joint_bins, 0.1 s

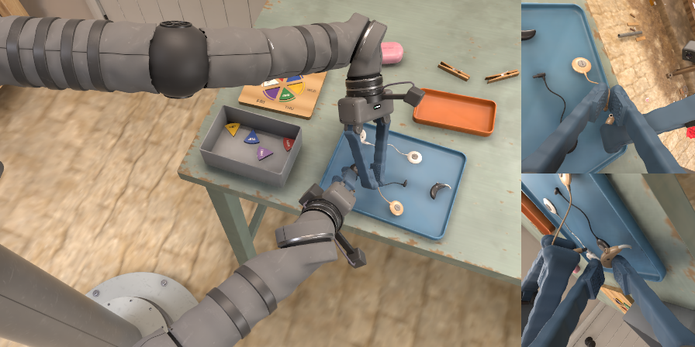R joints 61 -9 -73 43 -102 43 -115, 646 269 45, 22 77 -60, -60 -37 -71, 11. L joints 88 -2 126 48 71 105 -123, 698 257 69, 17 -68 -72, -67 -61 42, 2. Camera 618 -165 858, -14 47 -87, 99 12 -10

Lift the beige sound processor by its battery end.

127 128 131 125 134 129 102 17 129 127 128 130 128 129 127 0
